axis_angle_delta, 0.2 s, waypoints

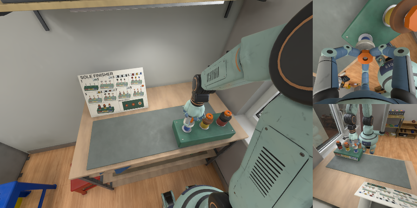R 354 -52 986, 0 1 -100, -97 -25 -1, 28, tips 0 -21 131, 20 9 130, -19 12 131. Base. Camera 48 194 1534, 63 -13 -76, -21 -98 0

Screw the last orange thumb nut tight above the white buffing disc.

position: 0.0 0.0 0.0; rotation: -0.09 0.00 -1.00 0.6; gripper: 1.3; thumb: 0.0 0.7 -0.4; index: -1.0 -0.2 -0.5; middle: 0.8 -1.0 -0.6
base: 0.0 0.0 0.0
